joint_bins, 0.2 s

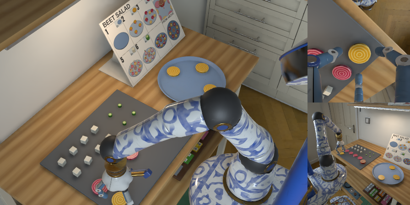R joints -65 26 -30 113 18 45 -74, 376 268 54, 0 0 -100, -15 99 0, 75, tips 0 -45 147, 39 23 147, -40 23 147. Torso joints 520. Base. Camera -30 672 1127, 38 -55 -75, -82 -57 0

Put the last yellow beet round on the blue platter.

128 137 129 130 137 119 122 97 128 136 128 121 125 128 135 124 128 128 128 128 128
